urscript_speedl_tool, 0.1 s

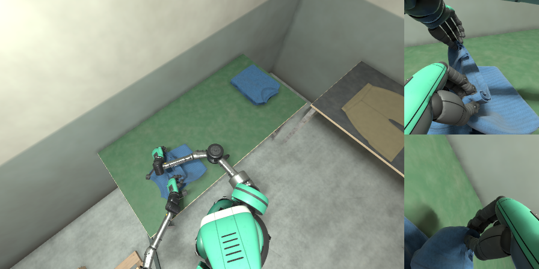R -307 1201 410, 28 89 36, -67 -9 74, 0, tips 14 44 123, 20 57 125, 5 56 125, -12 51 122, -28 53 109. L -176 1203 247, 39 79 48, 63 15 -76, 0, tips 15 -43 123, 21 -57 126, 3 -55 125, -13 -51 121, -27 -53 109. Base. Camera 1366, -4 91 42, 100 4 0

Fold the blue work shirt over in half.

speedl(in_tool([0.041, 0.001, -0.007, -0.01, -0.06, 0.00]), a=5) # right
rq_move(254) # right
set_thumb([0.000, 0.000, 0.000]) # right
set_index([0.000, 0.000, 0.000]) # right
set_middle([0.000, 0.000, 0.000]) # right
set_ring([0.000, 0.000, 0.000]) # right
set_little([0.000, 0.000, 0.000]) # right
speedl(in_tool([-0.040, 0.005, -0.017, -0.01, 0.04, -0.02]), a=5) # left
rq_move(253) # left
set_thumb([0.000, 0.000, 0.000]) # left
set_index([0.000, 0.000, 0.000]) # left
set_middle([0.000, 0.000, 0.000]) # left
set_ring([0.000, 0.000, 0.000]) # left
set_little([0.000, 0.000, 0.000]) # left
set_base([0.000, 0.000, 0.00])
